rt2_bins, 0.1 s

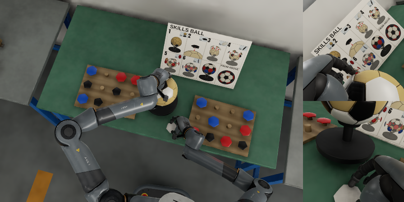R 499 5 797, -7 41 -91, 100 6 -5, 20, tips 16 22 123, 26 72 125, 6 45 64, -14 43 56. L 637 88 1027, 1 0 -100, -92 39 -1, 65, tips 17 9 123, 29 -101 124, 6 -44 75, -13 -40 67. Base. Camera 103 66 2334, 32 4 -95, 13 -99 0

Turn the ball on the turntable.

0 128 128 128 128 128 128 242 128 128 128 128 128 128 128 128 128 128 128 128 128 128 128 128 129 104 122 128 127 128 128 129 128 128 128 128 128 128 128 128 128 128
